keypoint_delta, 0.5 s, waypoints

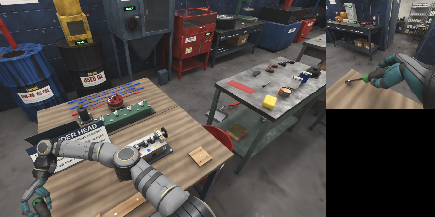R -421 632 186, 42 75 -51, -78 1 -63, 27, tips 13 19 105, 21 56 105, 5 59 106. Base. Camera 754, 0 65 76, 100 0 0

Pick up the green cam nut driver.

R504491496495489483519489501t499506499i500498499m500496499 B500500500
